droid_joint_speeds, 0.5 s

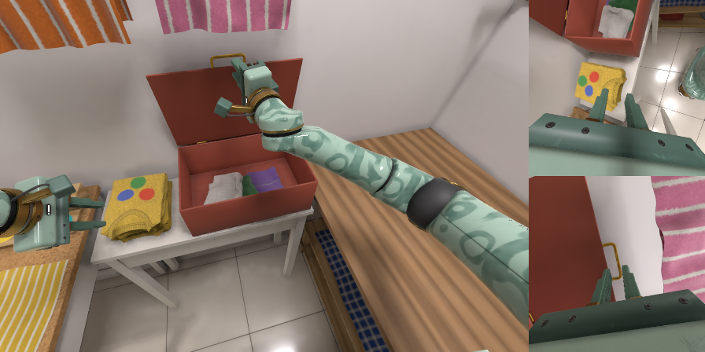R joints 64 18 -62 95 -11 -51 -5, 663 2 421, 93 35 13, -13 -1 99, 20. L joints 110 86 -117 134 80 -59 -13, 422 311 245, 48 -22 -85, -88 -15 -45, 30. Torso joints 326. Base. Head -6 49. Camera 148 -8 640, 66 -6 -75, -10 -100 0

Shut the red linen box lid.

[0.17, -0.17, -0.04, -0.42, -0.09, 0.22, 0.05, 0.82, 0.00, 0.00, 0.00, 0.00, 0.00, 0.00, 0.00, 0.73, -0.001, 0.000, 0.000, 0.000, 0.00, 0.00]
